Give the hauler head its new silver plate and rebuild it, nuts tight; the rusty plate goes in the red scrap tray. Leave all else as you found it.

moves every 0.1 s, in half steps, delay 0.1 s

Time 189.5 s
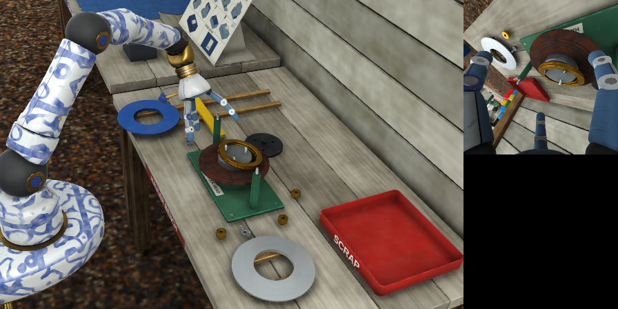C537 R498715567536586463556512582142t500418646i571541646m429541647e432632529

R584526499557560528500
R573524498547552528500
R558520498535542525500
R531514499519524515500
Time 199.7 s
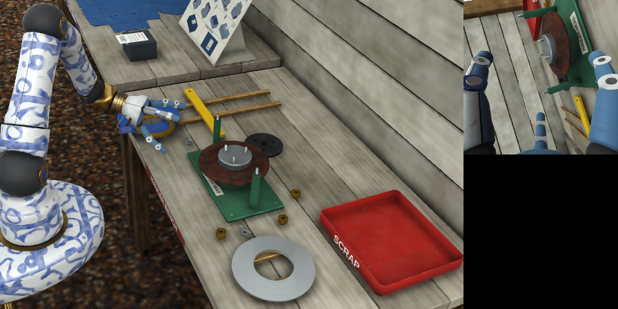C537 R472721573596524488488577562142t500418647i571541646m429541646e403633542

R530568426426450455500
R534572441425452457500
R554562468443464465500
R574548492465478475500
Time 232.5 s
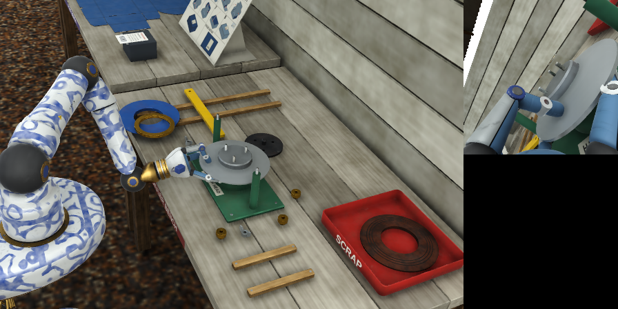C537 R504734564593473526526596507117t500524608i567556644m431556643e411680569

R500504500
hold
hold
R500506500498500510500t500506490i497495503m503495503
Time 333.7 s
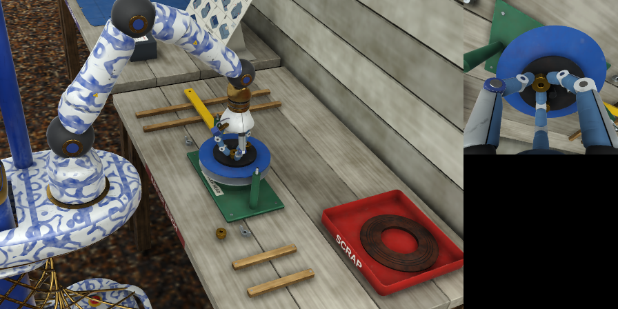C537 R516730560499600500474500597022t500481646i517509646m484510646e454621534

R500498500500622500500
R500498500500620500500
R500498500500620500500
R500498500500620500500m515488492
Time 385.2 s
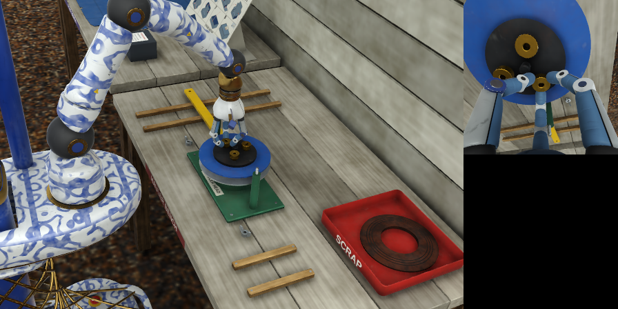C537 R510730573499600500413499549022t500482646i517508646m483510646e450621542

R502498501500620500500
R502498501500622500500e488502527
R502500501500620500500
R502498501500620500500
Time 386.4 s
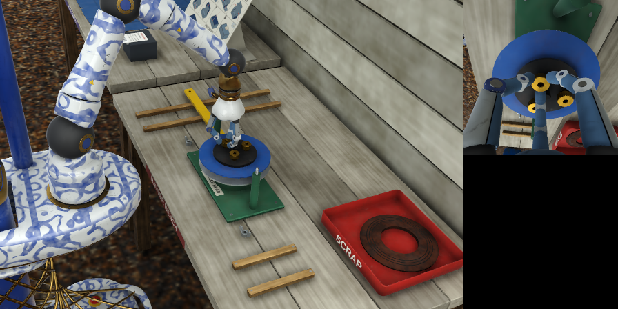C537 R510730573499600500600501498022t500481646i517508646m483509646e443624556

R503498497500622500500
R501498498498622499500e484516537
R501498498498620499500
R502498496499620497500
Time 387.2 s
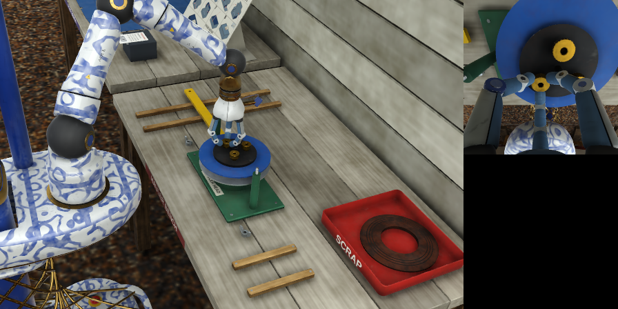C537 R510730573499600500479500402022t500481646i516508646m482509646e438630570

R501498498500612500500
R500498500500572500500
hold
R500498500500504500500
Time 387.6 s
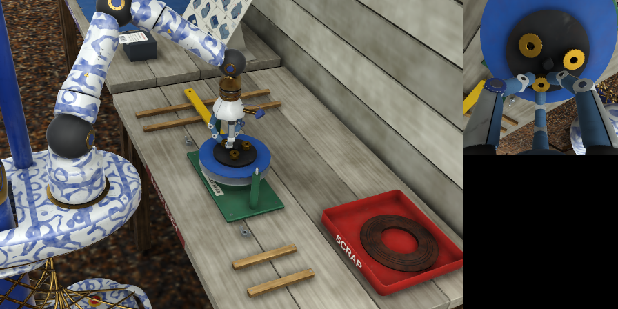C537 R510730573499600500425499434022t500482646i516509646m482509646e436635577

hold
Rt500509496i487494494m513493494
Rt500503499i496498498m505498498
R498498499500498500500t500499500i501500500m499500500
R498498499500496500500t500499500i501500500m499500500
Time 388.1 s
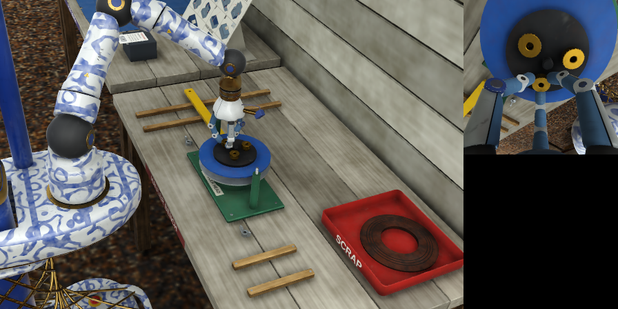C537 R510730573499600500424499435024t500481646i517510647m481510647e436635577

R500498500500488500500t500498500i501501500m499501500
R500494500500448500500t500498500i501501500m498501500
R501490498500406500500t500497499i502502499m498502499e505476469
R501490498500384500500t500498500m499501500
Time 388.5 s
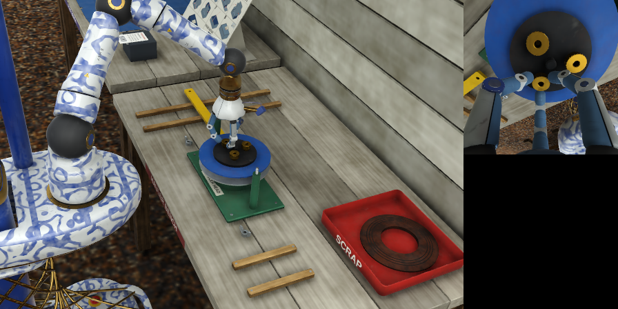C537 R510729573499600500453500412029t500478646i519511647m479511647e436632574

R500496500500380500500i502501500
R500498500500380500500t500499500m500501500
R500498500500380500500t500499500
R500500500500380500500
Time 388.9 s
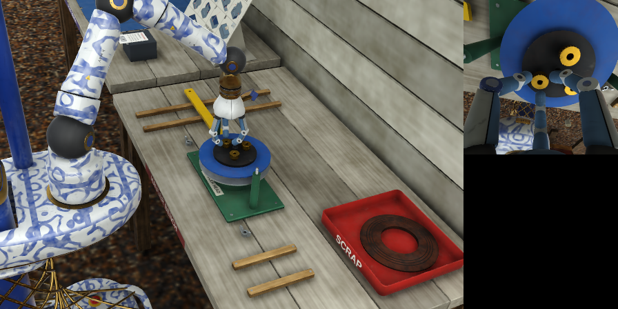C537 R510728573499600500538500408032t500476646i521512646m479512647e439627565

R500500500500380500500e511486470
R498500499500380500500
R500500500500380500500
R501500498499380502500
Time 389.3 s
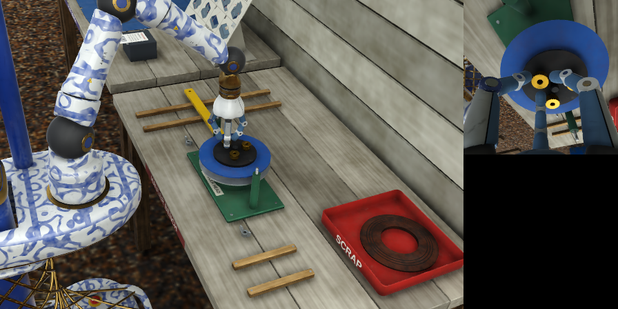C537 R510728573500600500592500460032t500476646i521512646m479512646e441625560

R500498500499380502500
R500498500500380500500
R500498500502380501500
R500500500500378500500e510496483
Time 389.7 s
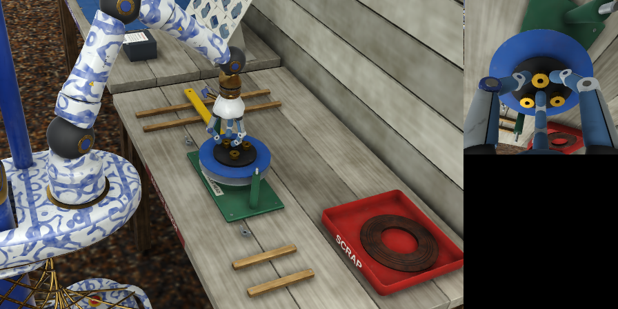C537 R510728573500600500589500545032t500476646i521512646m479512646e444623554

R500500500500380500500i501501500
R498500499500380500500
R500500500500380500500
R500500500500380500500
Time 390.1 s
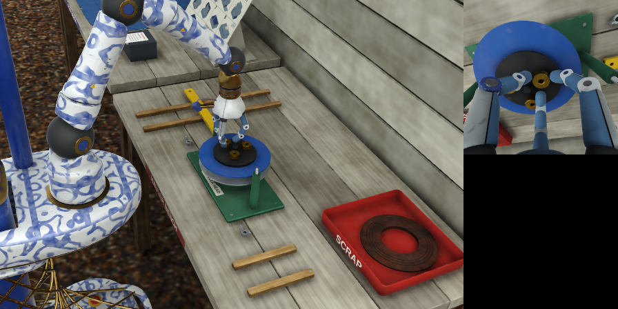C537 R510728573500600500521500598033t500476646i521512647m479512646e446621549

R500500500500380500500
R500500500500380500500
R500498500500380500500
R500498500500380500500e508500488
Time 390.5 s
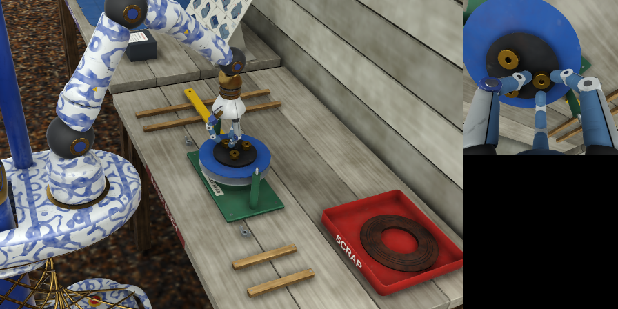C537 R510728573500600500438500578033t500476646i522513647m479512646e448621544

R500500500500380500500
R500508500500380500500
R501512498500388500500
R498508499500428500500
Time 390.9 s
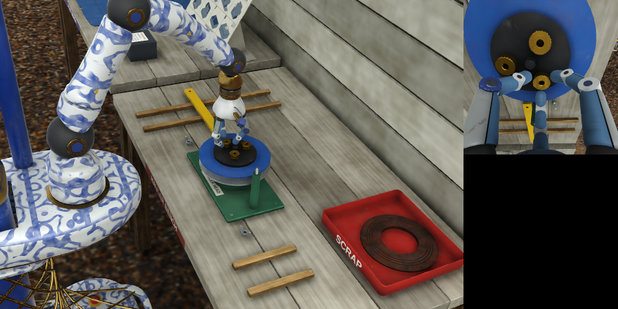C537 R510729573499600500400499493033t500476646i522513647m479512646e451621540

hold
R500498500500496500500
hold
Rt500502500i498499500m502499500
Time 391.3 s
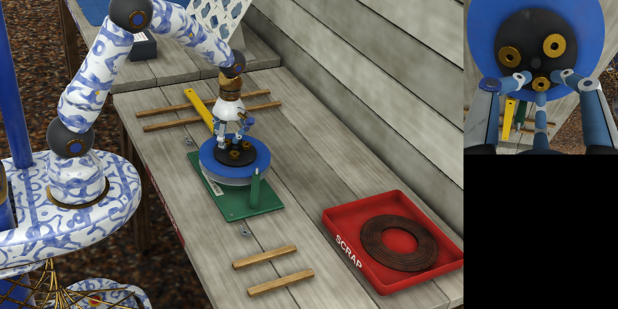C537 R510730573499600500402499481033t500476646i522513647m479512646e452621540

R500500500500502500500t500504500i496498500m504498500
Ri496498500m504498500
R500500500500504500500t500504500i496497500m504498500
Rt500504501i496497500m499500500
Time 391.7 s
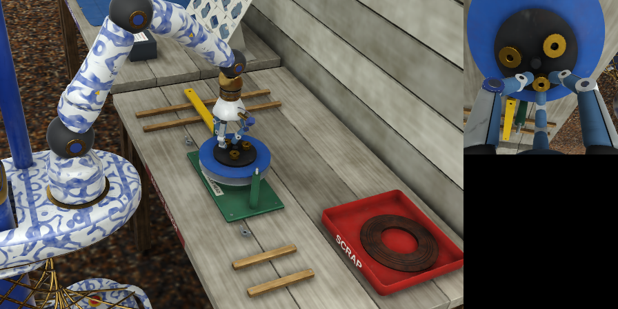C537 R510730573499600500402499482026t500480646i518511647m481511647e452621540

R500500500500504500500t500499500i499499499m501499499
R500500500500510500500t500504497i493496496m508495496
R500500500500548500500t500508496i489494494m514492494
R500500500500588500500t500509496m512492494
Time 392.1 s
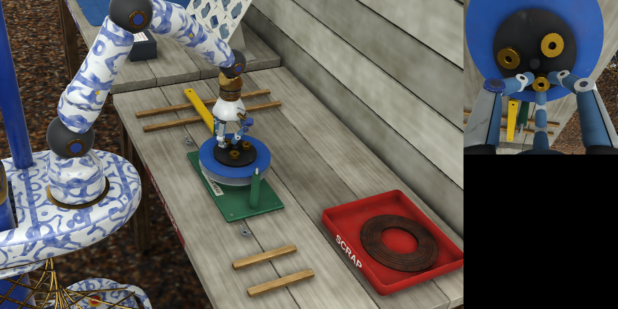C537 R510730573499600500400499490024t500481646i517509646m482511646e452621540

R500500500500608500500i488495494m512492494
R500498500500610500500t500509496i486494494m513491494
R500498500498612499500t500510495i484493492m514490492
R500500500498612499500t500511495i483493492m514489492e487502525
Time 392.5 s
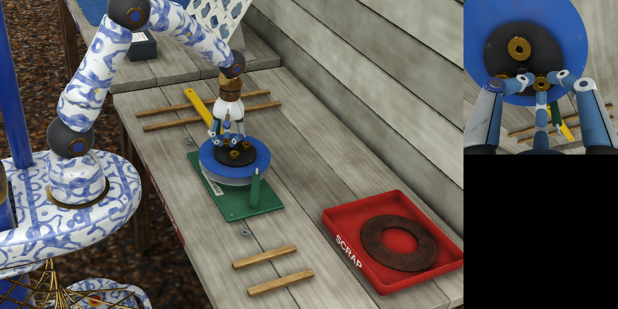C537 R510730573499600500422499562022t500481646i517509646m484511646e450621543

R502500501500612500500i483494492
R502498501500612500500
R502498501500610500500
R502498501500610500500
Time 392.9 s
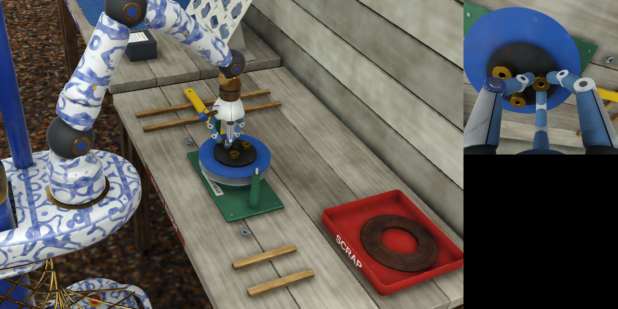C537 R510730573499600500493500600022t500481646i517509646m484511646e448622547

R503498499500612500500
R503498499500612500500e489504526
R503498499500612500500
R503500499500612500500
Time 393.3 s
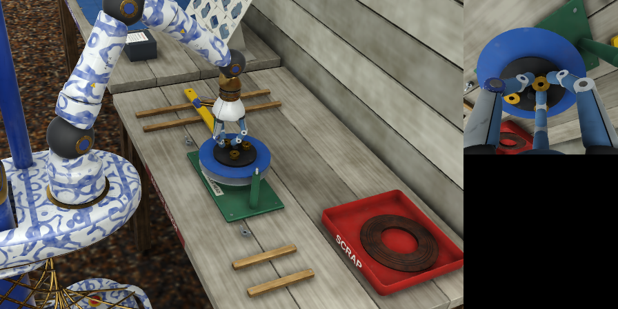C537 R510730573499600500567501574022t500481646i517509646m484510646e446622552

R503498499498612499500
R503498499498612499500i483495492m512488493
R503500499501612498500
R501498498501612498500e484512530
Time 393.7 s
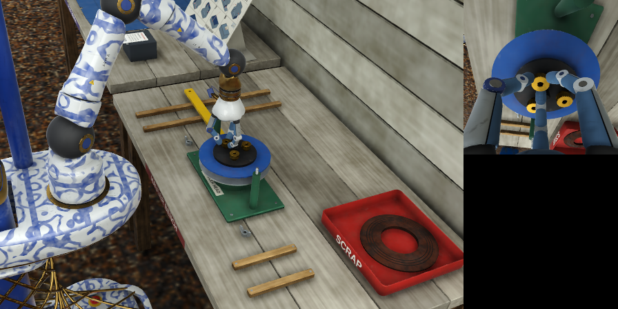C537 R510730573499600500600500491022t500480646i516508646m483509646e443624558

R501498498500612500500
R501500498500612500500
R501498498500612500500
R501498498500612500500t500513494i485495493m515490492
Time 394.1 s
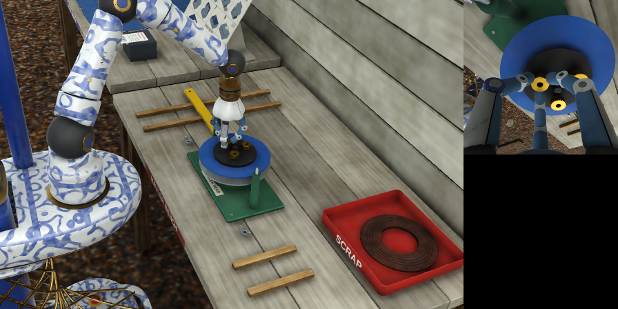C537 R510730573499600500569500428022t500480646i516509646m482509646e441626563

R501500498500610500500e486520537
R501500498500610500500
R500498500498612499500
R500498500498612499500
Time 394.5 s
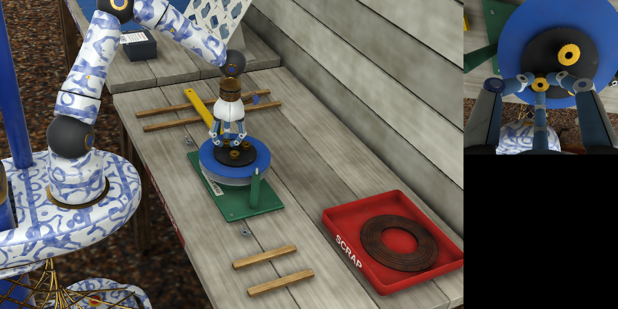C537 R510730573499600500495500400022t500481646i516508646m482509647e438630570

R500500500500612500500t500511495i487497494m514490492
R500498500501604498500t500512494i486494492m516490491
R500498500500566500500
R500498500500524500500
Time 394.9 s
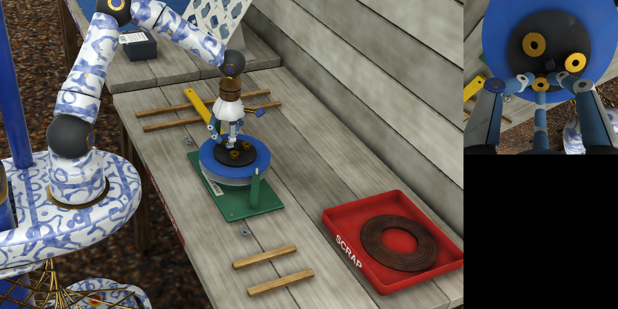C537 R510730573500600500427500431022t500481646i516510646m482510647e436635577

Rt500510496i487495494m513490493
Rt500508497i489496495m511491494
Rt500506498i492497497m508494496
Rt500502499i497499499m503498499
R500500500500498500500t500500499i501500500m500501500
R500500500500496500500t500499500m499501500
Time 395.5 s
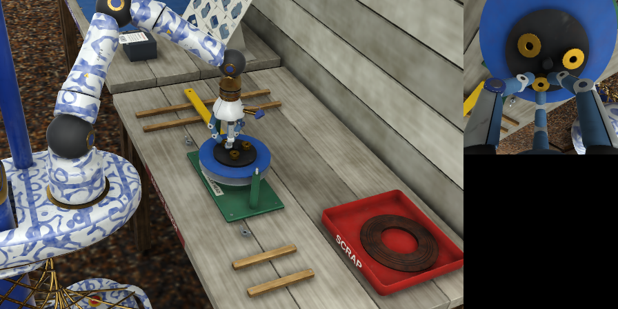C537 R510730573499600500425499434024t500481646i517510647m481511647e435636578

R500498500500488500500t500498500i501501500m499501500
R500492500500448500500t500498500i502501500m498501500e501488487
R500486500500406500500t500498499i502501499
R498490499500386500500
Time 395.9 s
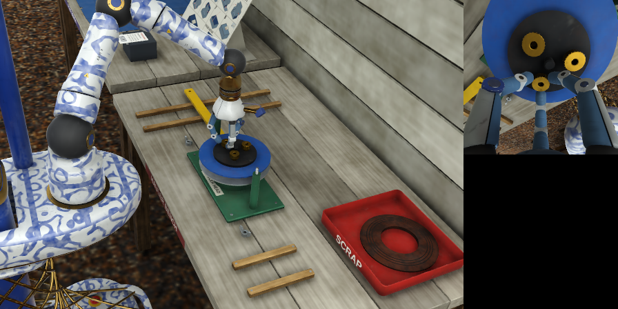C537 R510729573499600500436499423028t500479646i518511647m480512647e436635577

R501496498500382500500t500499500i502501500
R500500500500380500500t500498501
R500500500500378500500
R500498500500380500500e513482466
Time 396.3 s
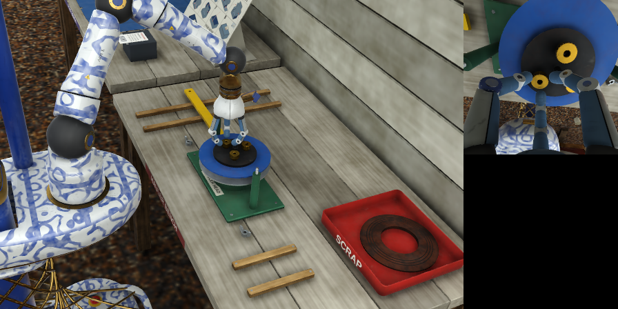C537 R510728573500600500517500401031t500477646i520512646m479512647e438629568

R500498500500380500500i501500500
R500500500500380500500
R501500498499380502500
R501500498499380502500
